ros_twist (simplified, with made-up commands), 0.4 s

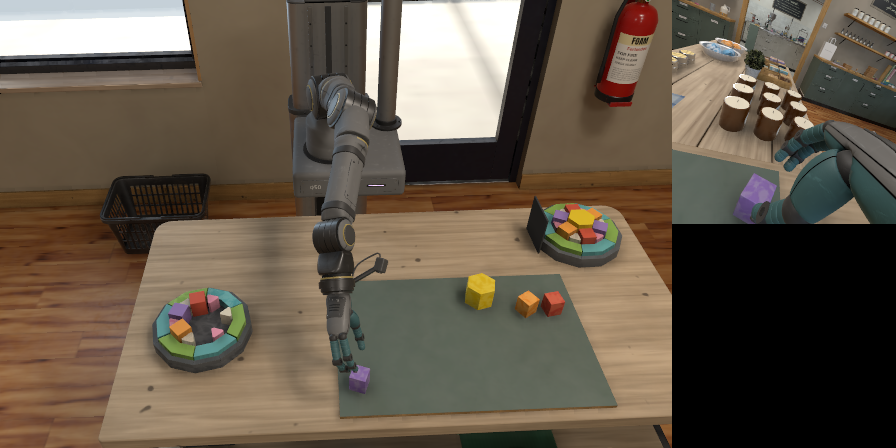R 753 25 82, 26 33 -91, 91 -39 12, 44, tips 13 11 105, 20 68 105, 5 68 105. Base. Camera 1419 -23 974, -75 2 -66, 3 100 -1

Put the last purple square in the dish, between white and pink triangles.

twist: {linear: {x: 0.027, y: 0.010, z: -0.067}, angular: {x: 0.00, y: -0.02, z: -0.02}}
gripper: {position: 0.044}
thumb: {thumb_x: 0.000, thumb_y: 0.000, thumb_z: 0.000}
index: {index_x: 0.000, index_y: 0.000, index_z: 0.000}
middle: {middle_x: 0.000, middle_y: 0.000, middle_z: 0.000}
cmd_vel: {linear: {x: 0.000, y: 0.000}, angular: {z: 0.000}}
